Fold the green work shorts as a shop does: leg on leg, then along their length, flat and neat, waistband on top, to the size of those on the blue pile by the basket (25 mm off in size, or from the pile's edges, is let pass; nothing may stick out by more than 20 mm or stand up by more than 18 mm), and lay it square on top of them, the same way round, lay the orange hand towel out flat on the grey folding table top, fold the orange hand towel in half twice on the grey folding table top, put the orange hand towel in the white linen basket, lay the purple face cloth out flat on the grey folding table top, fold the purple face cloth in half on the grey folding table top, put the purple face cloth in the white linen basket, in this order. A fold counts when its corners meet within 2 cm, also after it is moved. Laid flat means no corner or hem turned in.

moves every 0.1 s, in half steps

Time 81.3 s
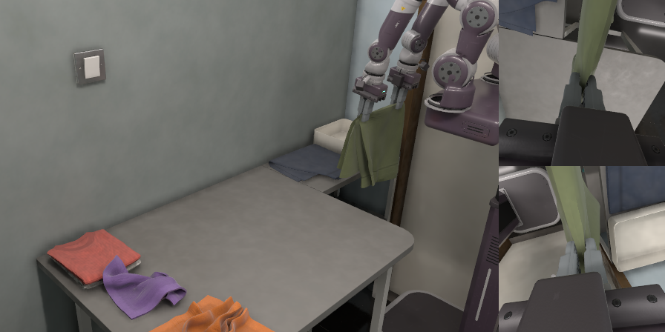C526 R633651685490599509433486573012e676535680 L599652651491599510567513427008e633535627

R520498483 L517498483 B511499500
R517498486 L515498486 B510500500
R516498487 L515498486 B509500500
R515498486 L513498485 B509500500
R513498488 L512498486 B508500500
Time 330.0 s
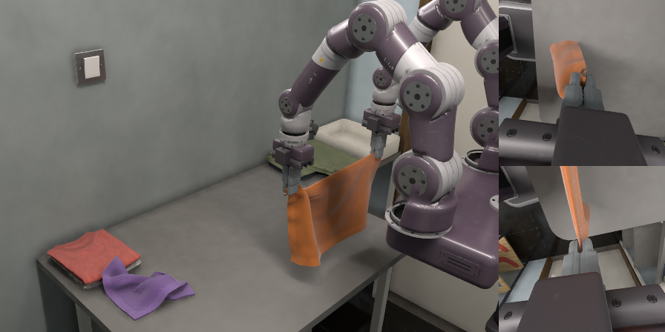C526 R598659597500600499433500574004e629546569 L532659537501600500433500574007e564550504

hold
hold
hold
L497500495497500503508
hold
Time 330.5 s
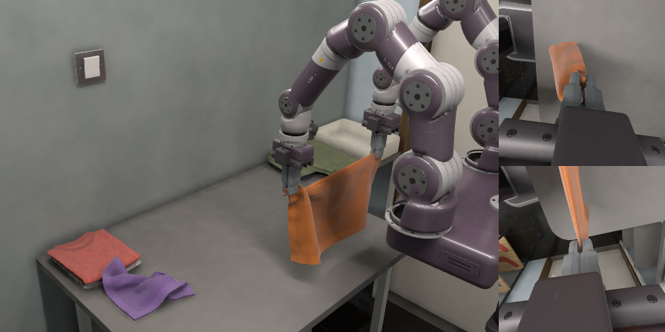C526 R598659597500600499433500575004e629546569 L532659537500600500433500574008e564550504

R504498501503498500500 L497498495497500503508
L497498495
L495498493
L495498493
L495498493
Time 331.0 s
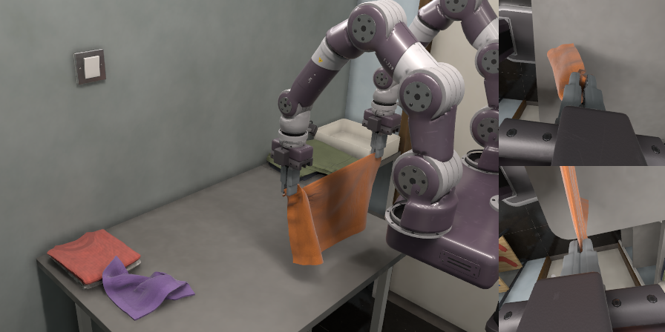C526 R598659597500600500433500574004e629546569 L531659536500600499433500574008e564550504

L495498493
R503498500 L495498493
L497498495
L497498495
L497498495499500502508
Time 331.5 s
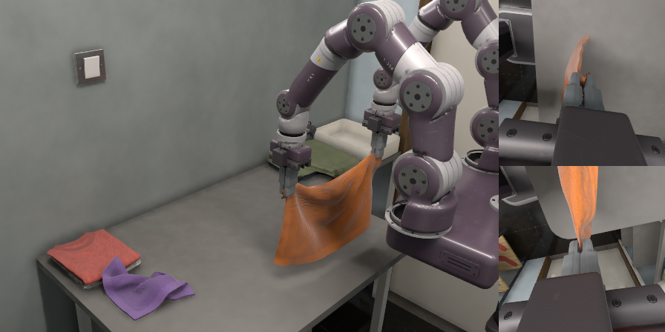C526 R598659597500600500433500574004e630546569 L530659535499600499433500574007e564550503

L498498496
L498498496
hold
L498498496
hold
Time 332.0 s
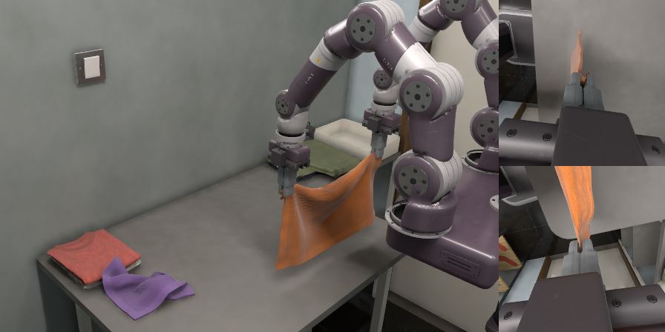C526 R598659597500600501433500574004e629546569 L529659535499600498433500574006e564550503

hold
hold
hold
hold
hold
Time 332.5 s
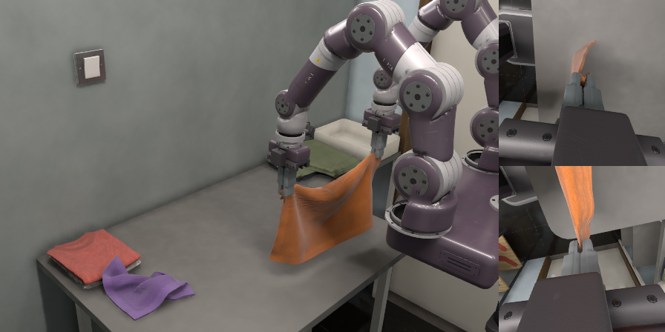C526 R598659597500600500433500574004e629546569 L529659535499600498433500574006e563550503

L503498497
hold
hold
hold
hold
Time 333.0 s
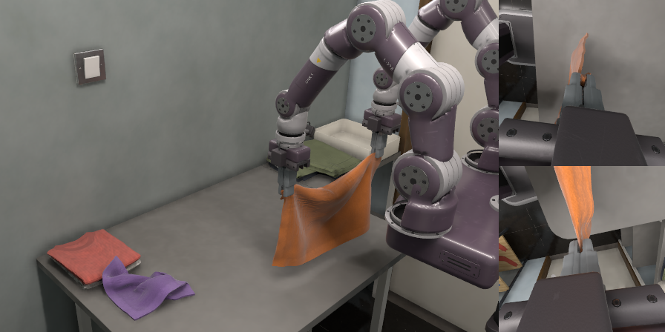C526 R598659597500600501433500574004e629546569 L529659534499600498433500574006e564550503

hold
hold
hold
hold
hold
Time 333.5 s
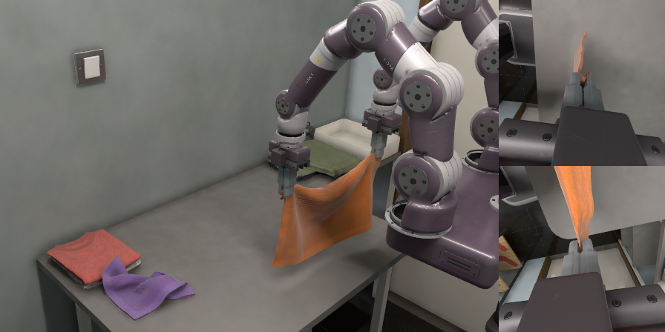C526 R598659597500600501433500574004e629546569 L529659534499600498433500574006e564550503

hold
hold
hold
hold
hold
